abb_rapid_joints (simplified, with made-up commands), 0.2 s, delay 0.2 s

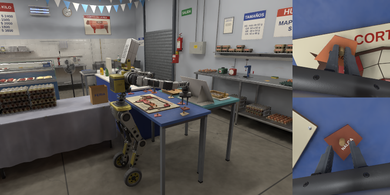R joints 80 55 -86 76 -94 84 -29, 508 -370 54, 0 1 -100, 76 -64 0, 34. L joints 85 43 -90 102 -99 81 37, 474 164 85, 13 -5 -99, -38 -92 0, 12. Torso joints 425. Base. Camera -660 -1717 629, 46 85 -27, 88 -48 -2
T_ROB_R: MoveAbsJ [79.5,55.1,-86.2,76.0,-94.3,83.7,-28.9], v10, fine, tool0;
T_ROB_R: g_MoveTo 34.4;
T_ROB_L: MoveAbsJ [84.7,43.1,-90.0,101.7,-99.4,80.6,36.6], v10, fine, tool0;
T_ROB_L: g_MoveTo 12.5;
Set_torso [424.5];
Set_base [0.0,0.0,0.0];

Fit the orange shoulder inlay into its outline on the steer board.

T_ROB_R: MoveAbsJ [79.3,54.9,-86.3,75.6,-94.7,83.3,-29.2], v10, fine, tool0;
T_ROB_L: MoveAbsJ [84.0,39.6,-90.2,114.4,-103.4,85.7,70.4], v300, fine, tool0;
T_ROB_L: g_MoveTo 0.4;
Set_base [-0.1,0.0,0.0];
